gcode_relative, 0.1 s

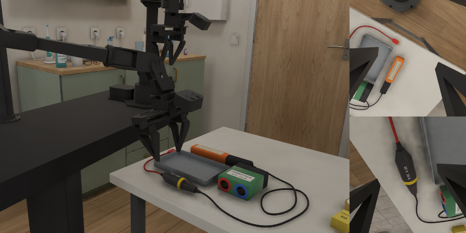R 441 -38 78, 22 1 -98, 25 97 7, 66. L 321 154 255, -6 0 -100, -5 100 0, 66. Camera 783 -650 371, -45 84 -28, 88 48 3

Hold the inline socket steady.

T1 G91 G1 X0.0 Y-0.2 Z-0.9 A-0.1 B-0.1 C0.0 S66.0
